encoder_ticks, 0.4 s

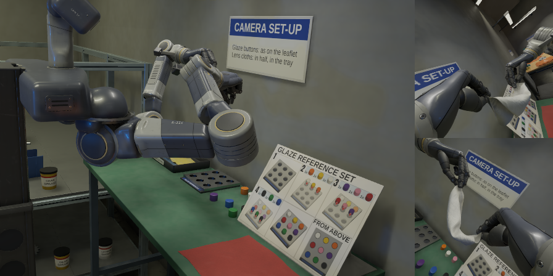R joints 46 101 -61 112 59 -60 56, 523 -49 425, 49 30 -82, 76 31 57, 0, tips 13 45 124, 25 49 125, 6 52 127, -10 43 56, -22 42 51. L joints 5 77 18 73 68 -105 -30, 552 109 489, 20 -70 -69, -30 63 -72, 0, tips 15 -42 123, 23 -48 125, 6 -46 125, -10 -42 57, -22 -41 52. Torso joints 608. Base. Camera -177 -1061 627, 51 82 -26, 85 -52 6
2569,3196,1352,3324,2723,1361,2683,0,13,45,124,25,49,125,6,52,127,-10,43,56,-22,42,51,2102,2929,2255,2880,2816,853,1710,0,15,-42,123,23,-48,125,6,-46,125,-10,-42,57,-22,-41,52,608,0,0,2048

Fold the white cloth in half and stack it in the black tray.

2569,3196,1352,3324,2723,1362,2683,0,21,87,96,16,27,113,4,29,111,-10,43,56,-21,41,52,2102,2929,2255,2880,2817,853,1710,38,15,-21,124,24,-72,125,7,-73,126,-10,-41,63,-21,-39,59,608,0,0,2048
